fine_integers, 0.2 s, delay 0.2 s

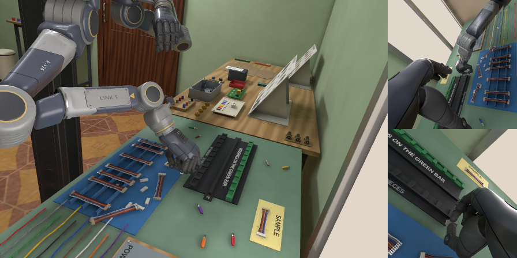R 398 -256 41, 1 0 -100, 98 -19 1, 0, tips 17 36 107, 19 54 108, 7 44 64, -10 42 57, -22 41 52. L 252 38 319, 9 -24 -97, -33 91 -26, 96, tips 15 12 123, 21 -106 124, 4 -106 125, -13 -107 122, -28 -104 102. Base. Camera 437 -889 490, -4 90 -44, 99 10 12
39839,-25605,4073,24168,19999,70,0,1737,3563,10666,1890,5366,10758,662,4406,6416,-975,4232,5695,-2152,4124,5194,25201,3850,31874,-5359,30243,-3968,9600,1510,1201,12308,2107,-10567,12423,401,-10620,12530,-1250,-10689,12155,-2810,-10438,10221,0,0,0

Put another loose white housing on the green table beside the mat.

44379,-32142,4067,28281,13358,52,0,1848,4089,10413,1982,4901,10498,662,4506,6316,-1075,4332,5595,-2152,4224,5094,25220,3820,31874,-5356,30241,-3969,9600,1510,1201,12308,2107,-10567,12423,401,-10620,12530,-1250,-10689,12155,-2810,-10438,10221,7,21,4
